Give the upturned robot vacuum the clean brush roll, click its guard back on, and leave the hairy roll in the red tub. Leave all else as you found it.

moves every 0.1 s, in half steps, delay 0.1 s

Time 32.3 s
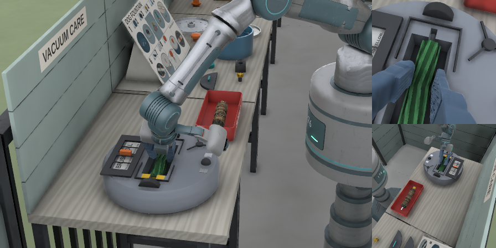C529 R483721608502584555597511480029e546610613

R504450501500502500500
R499436502497502500500
R485436504486502499500
R465448506472502497505
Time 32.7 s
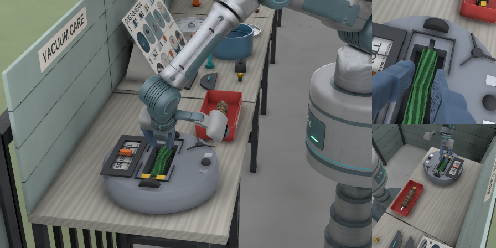C529 R482710608502585553597511479029e548604615

R445470506459502494500
R434488505452500494510
R434492505451498496500
R442492504456498495505
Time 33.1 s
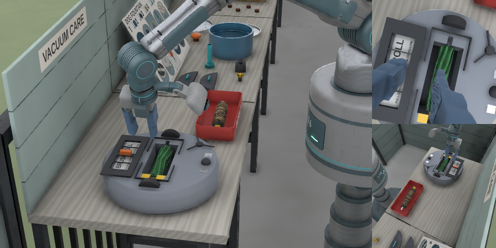C529 R470704609507596526597499477039e545600626

R453492502464498495500
R463496502471498496500
R476498502480498497500
R486500502488498499500
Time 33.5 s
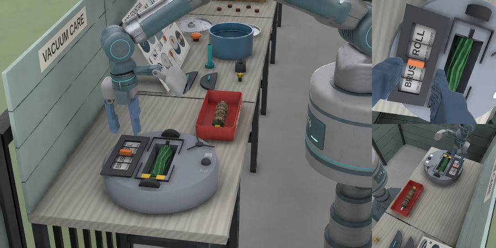C529 R460702609511599501597490480044e539604635

R497500500494500501500
hold
hold
R502502501
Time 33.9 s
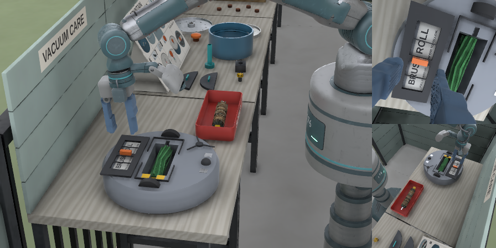C529 R459702609511599498598489481044e538605637

R502510501
R502526501
R500546500
R499564502
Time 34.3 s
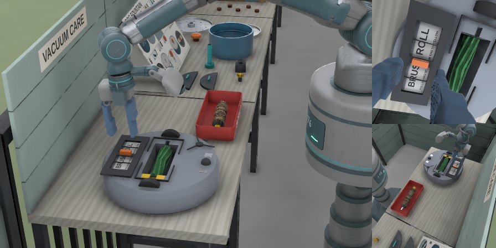C529 R459706609511599498598489481044e538606637

R499568502500500500496
R499552502
R499534502500500500494
R500522503
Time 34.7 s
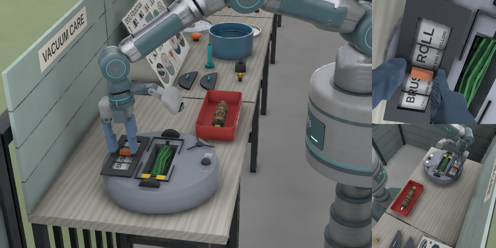C529 R458718609511599498597489481038e534614636

R500514503
hold
hold
R502504501500500500490
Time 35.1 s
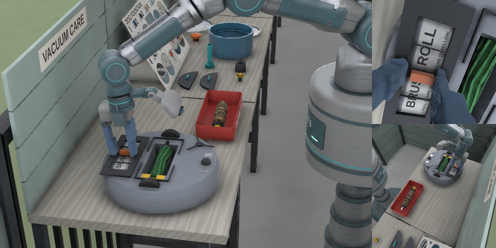C529 R458720609511599498598489481038e534616636

R502504501500500500490
R504504501500500500490
R504504501500500500490
hold
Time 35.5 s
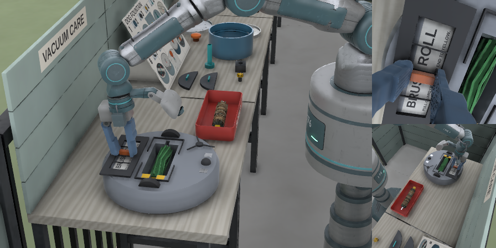C529 R457720609510599498598489481031e534616636

hold
hold
hold
R502492501
R504480501
